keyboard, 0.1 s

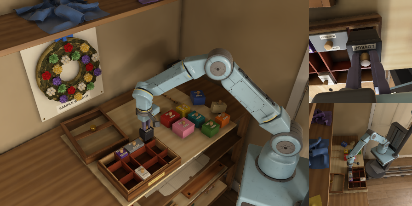R -42 876 975, 0 100 1, 69 -1 73, 14. Camera 1015, 0 60 80, 100 0 0

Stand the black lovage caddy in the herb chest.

> f2 x14
